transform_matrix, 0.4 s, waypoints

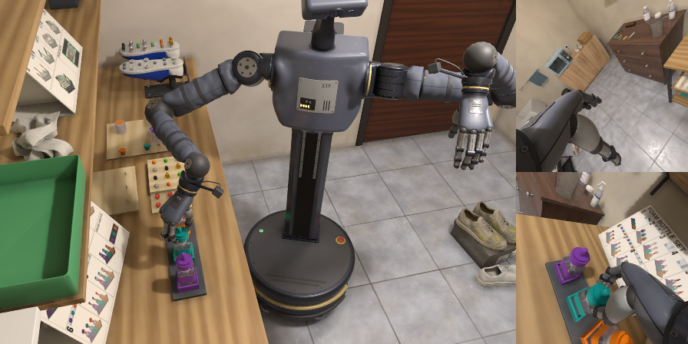R 519 -362 125, 0 0 -100, 85 -53 0, 38, tips 15 20 124, 25 73 125, 6 73 125, -10 43 56, -22 42 51. L 421 354 471, 0 0 -100, -100 0 0, 96, tips 15 12 123, 21 -106 124, 4 -106 125, -13 -107 122, -28 -104 102. Base. Camera 1352 -9 1184, -73 -10 -68, -15 99 1
right matrix: 0.535 0.845 0.002 0.519 0.845 -0.535 -0.003 -0.362 -0.002 0.004 -1.000 0.125; gripper: 0.038; thumb: 0.015 0.020 0.124; index: 0.025 0.073 0.125; middle: 0.006 0.073 0.125; ring: -0.010 0.043 0.056; little: -0.022 0.042 0.051
left matrix: 0.001 -1.000 -0.001 0.421 -1.000 -0.001 0.000 0.354 0.000 0.001 -1.000 0.471; gripper: 0.096; thumb: 0.015 0.012 0.123; index: 0.021 -0.106 0.124; middle: 0.004 -0.106 0.125; ring: -0.013 -0.107 0.122; little: -0.028 -0.104 0.102
base: 0.000 0.000 0.000

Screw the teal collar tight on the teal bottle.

right matrix: 0.474 0.881 0.000 0.519 0.881 -0.474 -0.004 -0.362 -0.004 0.002 -1.000 0.124; gripper: 0.026
left matrix: 0.001 -1.000 -0.001 0.421 -1.000 -0.001 -0.001 0.354 0.001 0.001 -1.000 0.471
